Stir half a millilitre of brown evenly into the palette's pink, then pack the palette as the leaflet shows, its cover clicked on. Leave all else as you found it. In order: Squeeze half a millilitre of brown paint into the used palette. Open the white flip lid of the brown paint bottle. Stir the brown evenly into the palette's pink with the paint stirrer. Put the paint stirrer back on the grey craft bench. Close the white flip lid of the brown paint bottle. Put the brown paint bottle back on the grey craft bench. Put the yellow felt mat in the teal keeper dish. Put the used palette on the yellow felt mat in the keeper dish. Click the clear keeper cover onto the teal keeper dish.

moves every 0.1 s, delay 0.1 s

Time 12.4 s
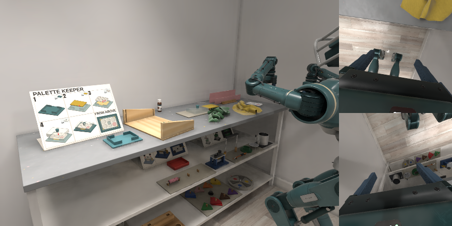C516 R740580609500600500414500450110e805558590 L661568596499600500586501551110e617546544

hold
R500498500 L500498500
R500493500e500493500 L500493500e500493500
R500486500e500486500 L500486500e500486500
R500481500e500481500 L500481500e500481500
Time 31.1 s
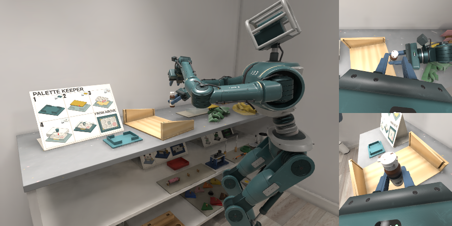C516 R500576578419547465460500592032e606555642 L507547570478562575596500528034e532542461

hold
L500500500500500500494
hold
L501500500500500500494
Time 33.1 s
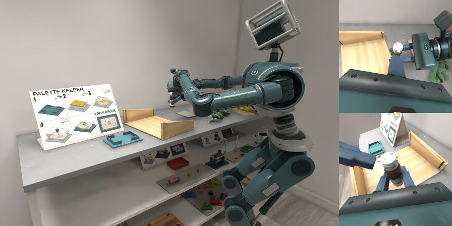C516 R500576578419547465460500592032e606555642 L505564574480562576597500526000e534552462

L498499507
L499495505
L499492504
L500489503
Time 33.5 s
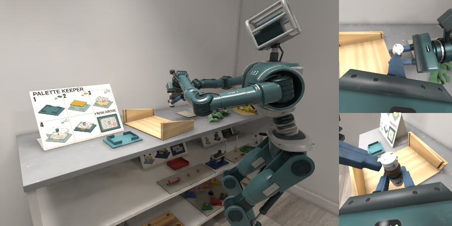C516 R500575579419547465461501592032e606555642 L505565576481562576597500525000e534552465

L499486505
L498484509
L498485513
L498489516
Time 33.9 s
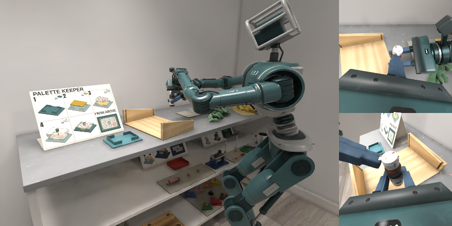C516 R500575579418546465461501592033e606555642 L504561578481563575597500525000e533550467

L496496516
L497498518
R501500496502499500494 L498497515
L499490503
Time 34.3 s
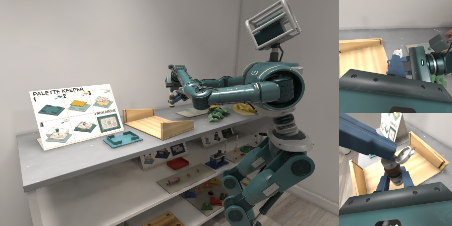C516 R500576578419547464460501592030e606555642 L503558584481562576597500525000e534547474

L502484490e497492490
L505482478e495492478
L506486473
L507490474
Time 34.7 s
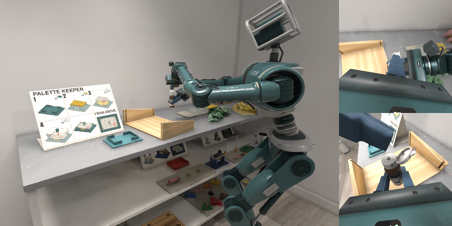C516 R500576578419547465460500592030e606555642 L504553581480562576597500525000e533544471

L505495481
L502498490
hold
hold
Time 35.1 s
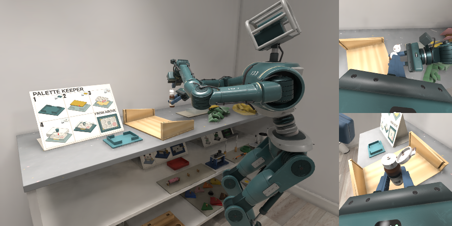C516 R500576578419547465460500592030e606555642 L506550573480562576597500525000e532544463

R506498502500500500509 L500502494499499499500
R513496504 L501504485498498499514
R524494507 L501507471496497498507
R531492509 L502510460494495496509
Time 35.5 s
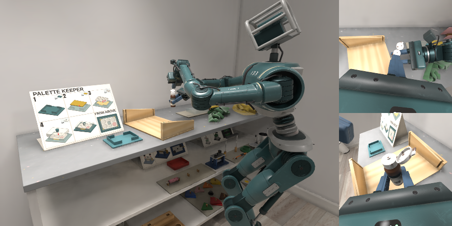C516 R503575579419547465460500592030e608554643 L506551570480563575596500526000e532545461

R531491509 L502512450493494495500
R525493507 L503513444492493495506e506499456
R515497504 L503514442492492495500e508496457
R507499502 L502514441492492495504
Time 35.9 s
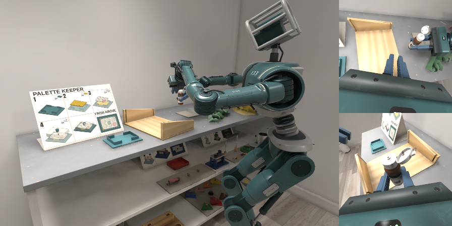C516 R515572583419547465460500592031e621549647 L507556550478571567594497535011e534546445

L502515441491492494500
R500499500 L502514441491492495504
L503513442492492495500
L503514442492492495504
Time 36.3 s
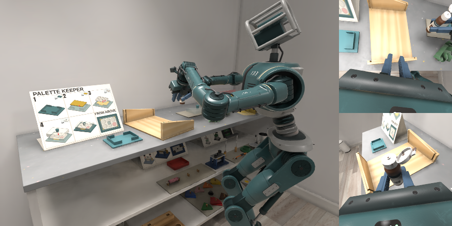C516 R517572583419547465460500592031e622548647 L508562524476580555588495547019e539545427

L503514441491492496500
L502514440491492496504e526493463
L503513441492491496500
L503513442492491497500
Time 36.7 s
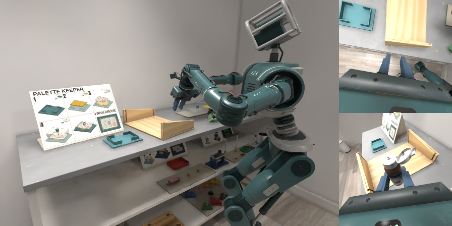C516 R517572584419547465460500592031e622548647 L509568499475587542582496558027e550544410

L502512449493492497500
L501509458494494498503
L501506472496496498500
L501504484497498499500
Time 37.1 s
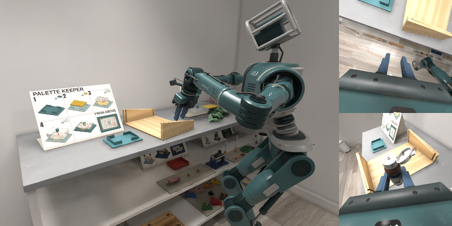C516 R517572584419547465460500592031e622548647 L510573477474592530574499567030e561543399

hold
L500500498
L500500500
hold
hold
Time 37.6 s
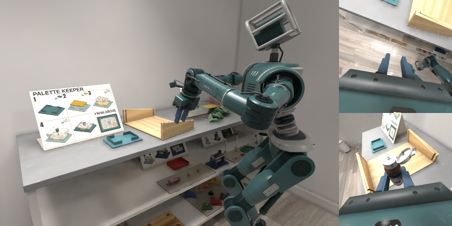C516 R517572584419547465460500592031e622548647 L510574473474593527573500568030e563542397

hold
B499499497
B497497488
B495494476
B493491463
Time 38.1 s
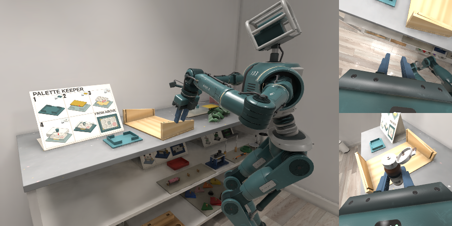C516 R519572587418547467462500593031e625548648 L510574476475593528574500567030e562542398

B491488451
B489485442
B488483434
B486482428
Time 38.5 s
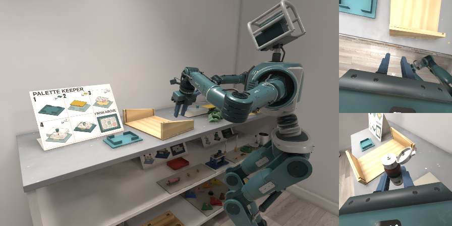C516 R537572608414547479477500597031e648548652 L511574500480593531584500555030e552542413

B485482424
B485482424
B486482424
B486482427
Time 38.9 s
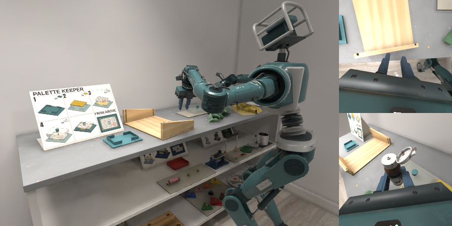C516 R569572633412547499499500600031e687548651 L520574534487593535594500534030e540542440

B487483432
B488485439
B490487449
B493490460
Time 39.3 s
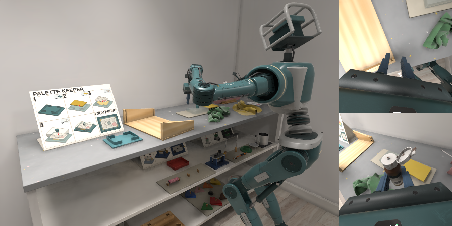C516 R601572649413547517519500598031e721548643 L533574561494593537599500515030e534542466

B495493471
B497496484
B499498492
B501497489
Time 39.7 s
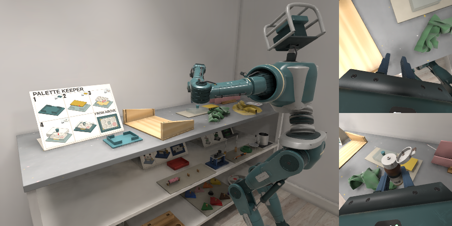C516 R614572653415547523526500597031e736548637 L540574571497593537600500508030e533542478

B503494478
B503489465
B504486453
B504483442
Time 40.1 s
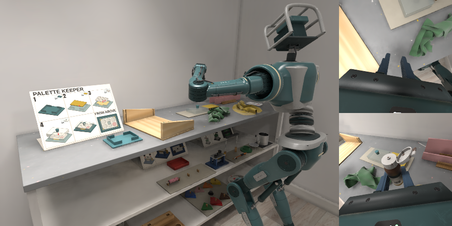C516 R626572659417547530534500594031e744548634 L545574583500593537600500500030e532542488

B505481434
B505479429
B506477425
B506477424
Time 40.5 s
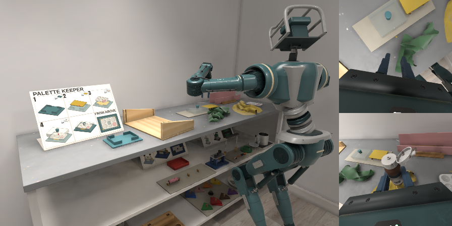C516 R659572670425547546552500586031e768548623 L565574612507593537598500480030e532542520

B506478424
B505479428
B505480433
B504483441
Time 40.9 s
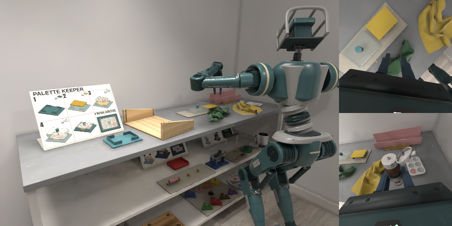C516 R697572675437547561570500572031e794548604 L593574639515593534591500459030e541542557

B504485450
B503488460
B503492472
B501496485
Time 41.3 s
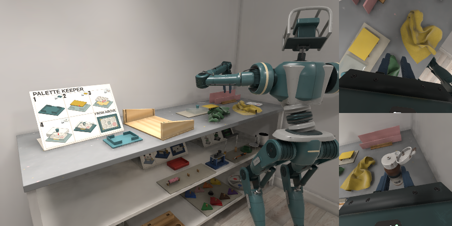C516 R722572673446547570579500561031e809548587 L613574652520593531584500446030e551542580

hold
hold
hold
L500500500
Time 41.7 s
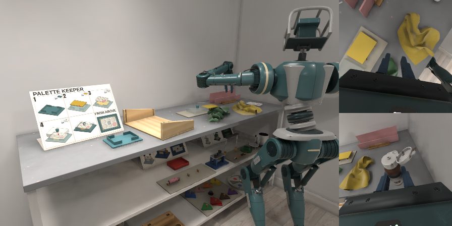C516 R724572672447547570580500560031e811548584 L615574653520593531584500445030e553542584

hold
hold
R498501502497502503500
R495502505494505507500
R490504509488509514500
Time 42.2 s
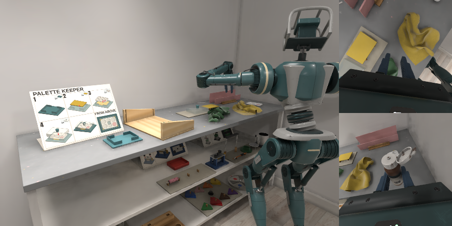C516 R724572673447548570581504558031e810549585 L615574653520593531583500445030e553542584

R486505513483512519500
R482506516479515524500
R480507517477518526500
R479507517475519526500
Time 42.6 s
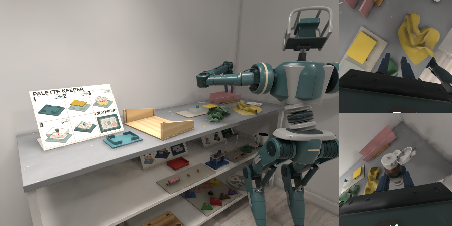C516 R717574679445550567583543536031e806554592 L615574653520593531584500445030e553542584

R479507518475520527500
R479507518475520526500
R480507518475520525500
R480508518474520525500
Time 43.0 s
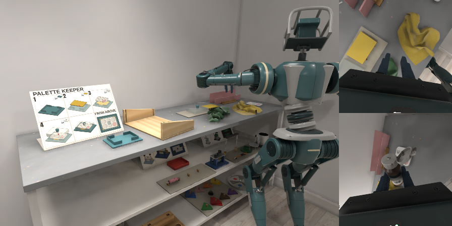C516 R708577686443553563563577491031e797562602 L615574653520593531584500445030e553542584

R480508518474521525500
R479507517474521525500
R479507517474521524500
R480507518474522523500
